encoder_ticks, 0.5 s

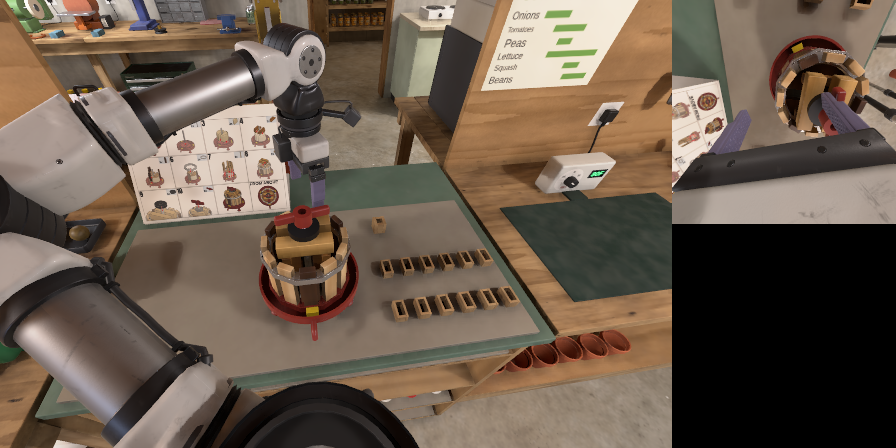R joints -58 113 75 108 64 96 16, 675 -13 1131, 0 1 -100, -94 -33 0, 100. Torso joints 676. Base. Camera 250 -11 1469, 69 -10 -72, -14 -99 0
1392,3330,2905,3281,2777,3141,2228,100,676,0,0,2048

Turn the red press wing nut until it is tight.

1230,3305,2848,3381,2763,3156,2068,100,676,0,0,2048
